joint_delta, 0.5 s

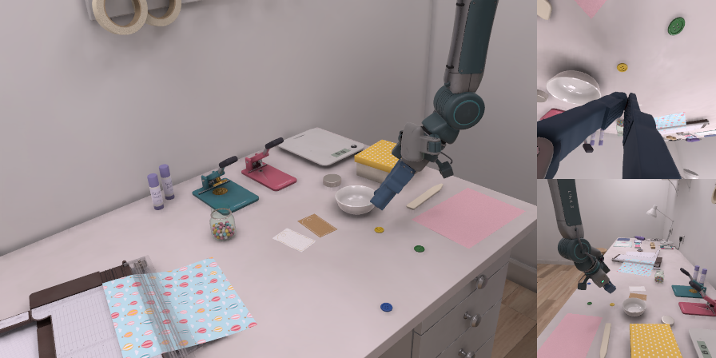R joints -26 55 121 -30 -33 24, 500 299 80, 36 47 -81, -58 79 21, 2. Torso joints 264. Camera -76 1008 630, 71 -52 -47, -62 -78 -8

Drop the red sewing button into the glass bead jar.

R459528400573459375498
